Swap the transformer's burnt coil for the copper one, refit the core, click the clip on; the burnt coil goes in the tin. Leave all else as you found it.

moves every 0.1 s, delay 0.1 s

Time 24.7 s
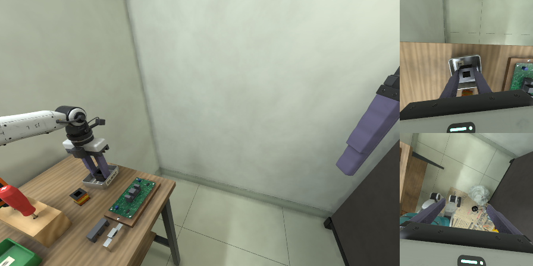C533 R573544293500600500600500497128e615487232 L398620355500600500599500487041e388535282

hold
L500500500500500500512
hold
hold
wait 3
L500490500
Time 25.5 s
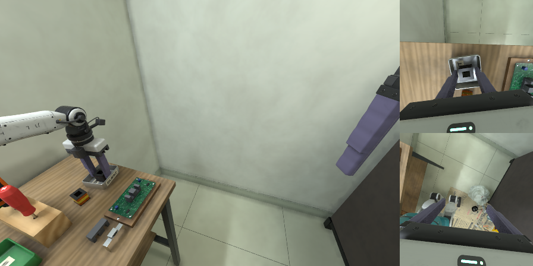C533 R573544293500600500600500497128e615487232 L398620355500600501599500487053e388535282

L499480498500501500500
L497473491500504500500
L494474480499507500507
L491483469499511500500
L489495461500515499500e472495466
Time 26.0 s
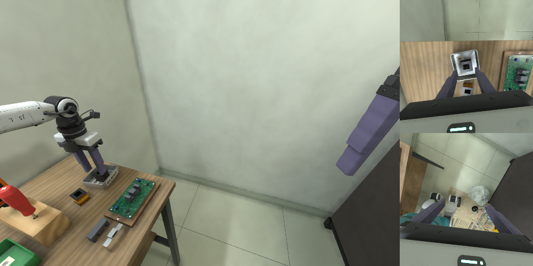C533 R573544293500600500600500497128e615487232 L397610351500600500598500481053e383531277

L488502459500515499500
L490505464499513500500
L494510476499509500500
L497513489499505500500
L499510496
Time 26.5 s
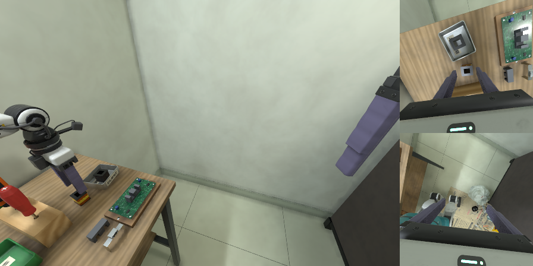C533 R573544293500600500600500497128e616488232 L392611332500600501591500458060e371532260

hold
hold
hold
L500509500
L500517500
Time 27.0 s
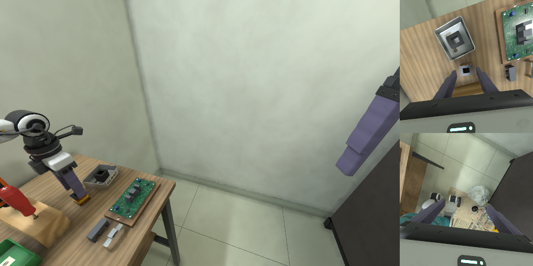C533 R573544293500600500600500497128e615488232 L392614331500600500590500457060e371532260

L499519500
L500516500
L500510500
hold
hold
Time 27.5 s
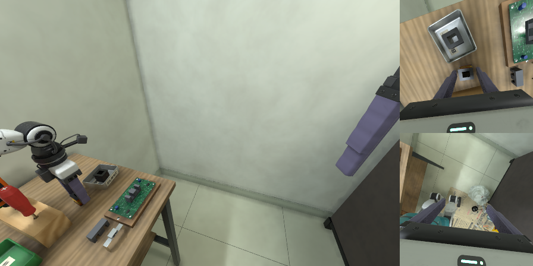C533 R573544293500600500600500497128e615487232 L392622331500600500590500457060e371535261

L500500500500500500460
L500500500500500500460
L500500500500500500460
L500500500500500500460
L500500500500500500490
L500500500500500500490
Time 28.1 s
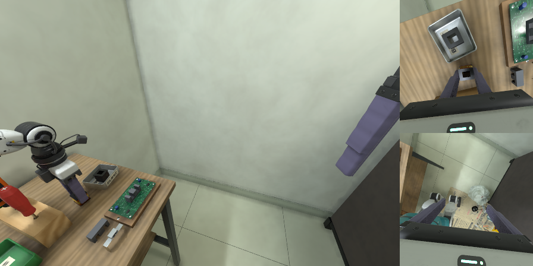C533 R573544293500600500600500497128e615487232 L392622331500600500590500457041e371535261

L500500500500500500490
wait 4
L500488500
L501476500
L506464500
L514459500500499500500
L529468500500497500500e505486505
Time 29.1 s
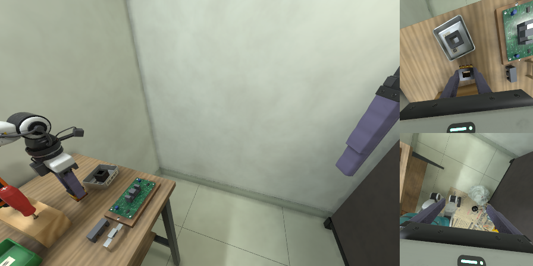C533 R573544293500600500600500497128e616487232 L393612331500600500590500457041e371533260

L542482501500497500500e510485513
L549493501499496500500
L551498500499496499500
L551500499500496499500
L551499500500496499500
